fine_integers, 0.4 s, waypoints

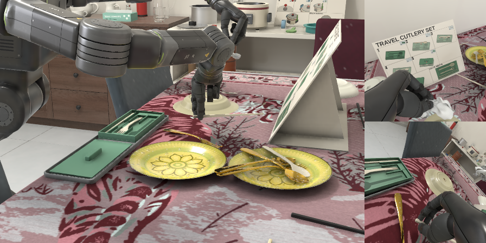R 485 -96 812, -2 -1 -100, -13 99 0, 1, tips 15 38 124, 23 53 125, 6 55 125, -10 43 56, -22 42 50. L 580 152 954, -13 -41 -90, -95 30 0, 0, tips 17 -39 125, 24 -50 126, 6 -45 125, -10 -43 56, -22 -42 51. Base. Camera 479 -1302 1197, -3 95 -32, 100 3 -1
48455,-9620,81167,2065,-31120,66,133,1487,3752,12388,2347,5309,12518,592,5459,12477,-985,4282,5584,-2199,4209,5050,57980,15238,95401,16299,-22311,3682,0,1741,-3919,12535,2444,-5016,12564,552,-4456,12451,-1037,-4291,5612,-2193,-4168,5102,0,0,0

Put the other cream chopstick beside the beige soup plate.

49329,-8701,80196,6556,-30242,20,0,1713,5300,11851,2212,4477,12217,541,4804,12141,-998,4220,5616,-2149,4168,5074,57991,15263,95387,16294,-22308,3687,0,1608,-5160,12118,2206,-4306,12296,539,-4240,12356,-1047,-4302,5578,-2127,-4102,5125,-2,-8,2
